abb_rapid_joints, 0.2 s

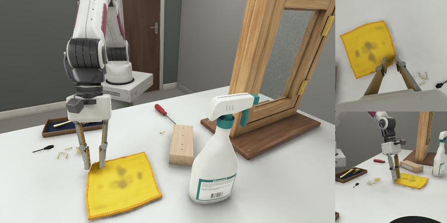R joints 63 44 80 -2 38 -5, 327 -616 898, 12 -29 -95, -84 -54 5, 25. Camera 626 -905 1265, -28 83 -49, 94 33 3
MoveAbsJ [63.1,43.7,79.7,-2.0,38.4,-4.7], vmax, fine, tool0;
g_MoveTo 25.0;

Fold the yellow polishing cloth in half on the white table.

MoveAbsJ [62.1,42.5,77.8,-2.1,41.5,-4.2], vmax, fine, tool0;
